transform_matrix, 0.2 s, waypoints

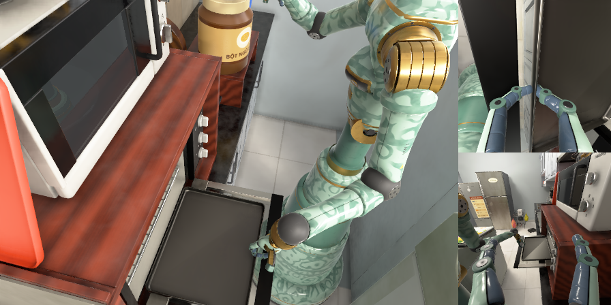R 353 -75 502, 2 100 -7, 100 -2 1, 83, tips 0 -50 96, 0 49 97. L 238 402 80, 34 0 -94, 94 -1 34, 0, tips 0 3 95, 0 -7 95. Camera 277 748 834, 10 -66 -75, -97 -22 6
right matrix: -0.009 1.000 0.017 0.353 0.071 -0.016 0.997 -0.075 0.997 0.010 -0.071 0.502; gripper: 0.083; thumb: 0.000 -0.050 0.096; index: 0.000 0.049 0.097
left matrix: 0.006 0.940 0.341 0.238 1.000 -0.006 -0.001 0.402 0.001 0.341 -0.940 0.080; gripper: 0.000; thumb: 0.000 0.003 0.095; index: 0.000 -0.007 0.095

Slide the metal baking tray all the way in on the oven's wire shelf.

right matrix: -0.010 1.000 0.017 0.353 0.071 -0.016 0.997 -0.075 0.997 0.011 -0.070 0.502
left matrix: 0.006 0.932 0.363 0.238 1.000 -0.005 -0.002 0.402 0.000 0.363 -0.932 0.083; thumb: 0.000 -0.021 0.075; index: 0.000 0.024 0.066
